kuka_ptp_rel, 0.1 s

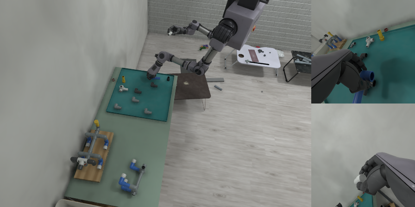R joints 6 -3 93 88 -51 1, 532 -16 291, 3 100 2, 99 -4 14, 20, tips 15 28 124, 22 63 125, 5 63 125, -12 43 55, -28 40 50. L joints 6 1 81 -35 -77 77, 465 370 98, 0 0 -100, -31 -95 0, 27, tips 15 -22 124, 22 -64 125, 5 -65 125, -12 -42 56, -28 -40 51. Torso joints 586. Base. Camera -223 1367 1428, 31 -48 -82, -82 -57 3

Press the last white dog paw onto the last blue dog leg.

R: PTP_REL {A1 0.01, A2 0.11, A3 0.02, A4 0.05, A5 0.00, A6 0.04}
R: GRIP(5.5)
L: PTP_REL {A1 0.02, A2 -0.11, A3 -0.04, A4 -0.07, A5 0.01, A6 0.03}
L: GRIP(12.8)
SET_base({forward -5.1, left 19.0, turn_left 2.90})
